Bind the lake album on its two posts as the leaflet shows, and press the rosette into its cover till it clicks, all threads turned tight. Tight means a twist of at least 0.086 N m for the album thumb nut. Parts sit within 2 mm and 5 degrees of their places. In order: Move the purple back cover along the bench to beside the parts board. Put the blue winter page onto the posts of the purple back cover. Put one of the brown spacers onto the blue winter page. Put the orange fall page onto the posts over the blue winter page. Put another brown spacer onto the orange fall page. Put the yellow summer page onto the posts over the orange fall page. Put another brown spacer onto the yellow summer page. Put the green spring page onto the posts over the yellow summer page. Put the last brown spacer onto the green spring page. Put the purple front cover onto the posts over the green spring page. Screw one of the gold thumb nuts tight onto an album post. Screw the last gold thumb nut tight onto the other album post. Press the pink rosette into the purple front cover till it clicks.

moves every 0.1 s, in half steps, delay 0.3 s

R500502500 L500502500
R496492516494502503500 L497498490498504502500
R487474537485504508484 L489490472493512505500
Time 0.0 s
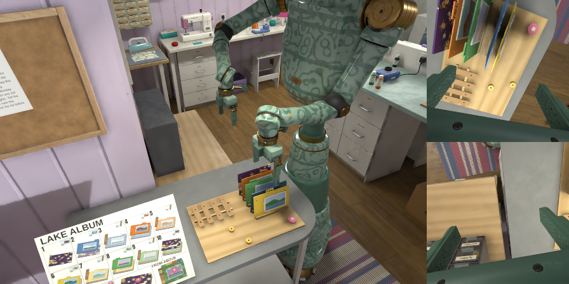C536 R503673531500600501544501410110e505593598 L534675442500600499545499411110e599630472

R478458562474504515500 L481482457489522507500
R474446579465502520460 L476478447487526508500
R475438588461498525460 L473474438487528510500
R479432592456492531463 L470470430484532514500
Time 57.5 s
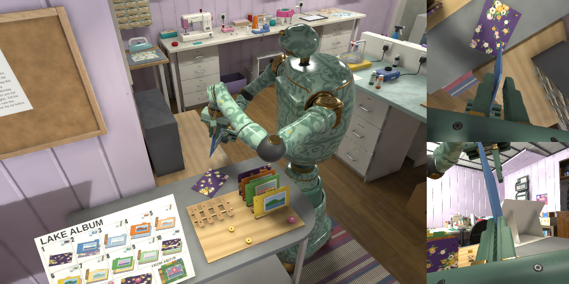C536 R495694523472460412408483537001e536695635 L487670495486598515409481536016e534641431

R507508511495502489500 L506486483500494498500
R506506503491504479500 L507504475499490496500e512502485
R505504491486506466500 L508522467499486496500
R504504480483508458500 L509540461497480496500
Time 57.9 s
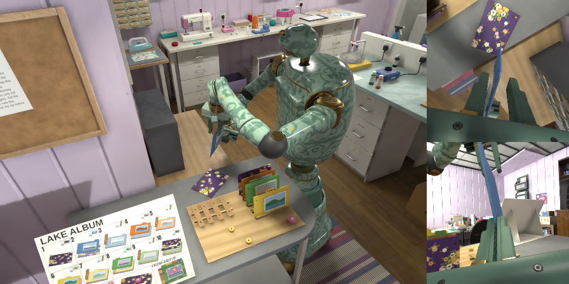C536 R495695525470460413408487537001e538696637 L488665492486598515408482534026e536637429

R503502476482508453500 L510556455497476494500
R503506474480508451500 L508568451497476494503
R501510474480508451500 L508572449497476494500
R501516476478510451500 L508574449497474494504
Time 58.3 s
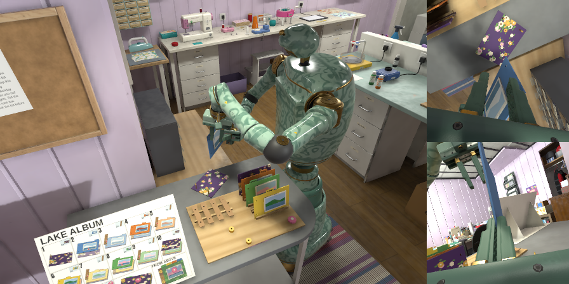C536 R496696522455462419411518542001e546703633 L490673484488599511403486521026e540641425

R502520480480510451500 L508574451497474494500
R504526480480510449500 L508574451495474493505
R502530480480510449500 L508574451495474493500
R502530482478510451500 L510574449497474494500
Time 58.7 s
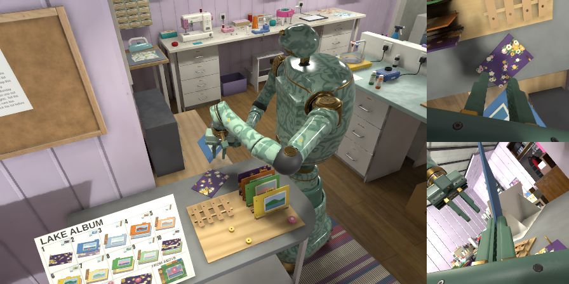C536 R497698516437471428427555541001e560713623 L491688473491599507400491503026e546648419

R502530480478510451500 L508574449497474494500
R504536480480508451500 L508572453497474494500
R506540481480508449500 L507572457497476494500
R506544481480508451500 L507568463497480496503
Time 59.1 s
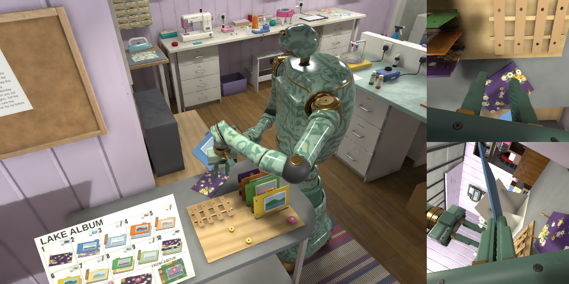C536 R497704512424487436456583535001e574719610 L493704462495600503401496484031e552654416

R509548479480508451500 L506562467497484496500
R508546483483508458500 L505550474498488498500
R508540487486506464500 L504542484498490498500
R505530491491504475500 L503530492
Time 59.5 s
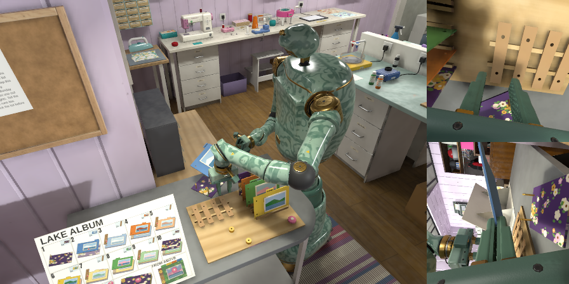C536 R498713508420507441491597523001e579720602 L494718454499600501405500469034e556659415

L500516498
R502504500498500498500
hold
hold
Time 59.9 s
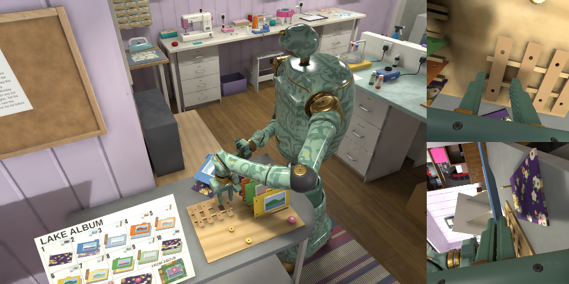C536 R499718505420518443511598517001e582720598 L495724451501600500406501465034e557662415

hold
L502514502
L501526504
L501534504500500502500
L502532502
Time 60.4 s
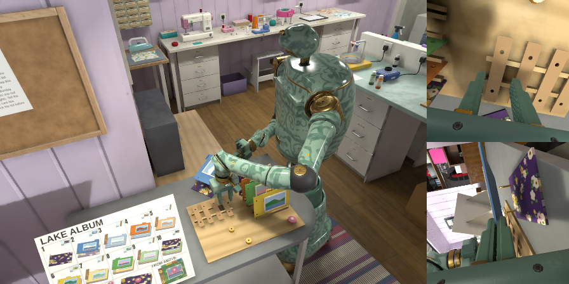C536 R500718506420518443511598516001e582720598 L495724451500600500406500465034e556662415

L502528502
L500522500
L500514500
hold
